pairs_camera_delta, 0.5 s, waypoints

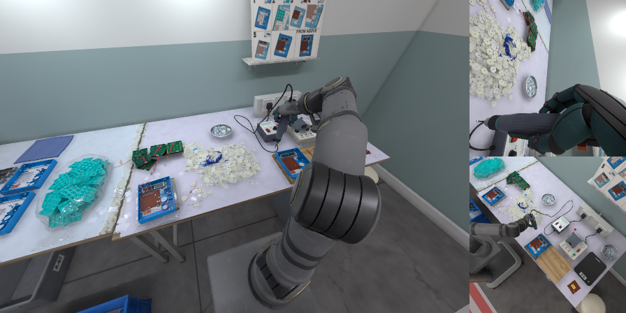R 186 -136 597, 14 24 96, -92 -33 22, 31, tips 12 14 105, 20 58 106, 5 58 105. Base. Head -17 45. Camera 573, 0 -71 -71

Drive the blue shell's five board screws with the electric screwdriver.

position x=+82 y=+61 z=-17 rotation rx=-3.1 ry=+0.3 rz=-0.9 grip=-15 thumb thumb_x=+2 thumb_y=+17 thumb_z=-3 index index_x=-2 index_y=-9 index_z=-2 middle middle_x=+0 middle_y=-8 middle_z=-3
